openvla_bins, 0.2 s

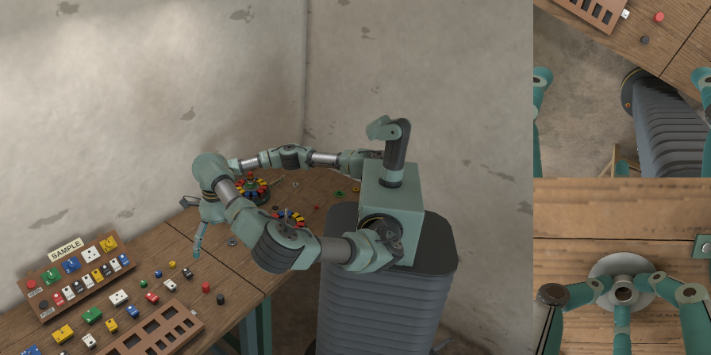R -164 166 1825, 2 84 55, 95 -19 24, 26, tips 0 -19 146, 19 11 146, -19 11 146. L -135 174 1158, 2 83 55, -29 -52 80, 142, tips 0 82 147, 71 -41 147, -71 -41 147. Base. Camera 1159, -2 -84 -55

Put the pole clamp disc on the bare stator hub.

128 125 126 128 128 128 20 128 128 128 128 128 128 128 128 128 128 128 128 128 128 128 255 128 128 128 128 128 128 128 128 128 128 128 128
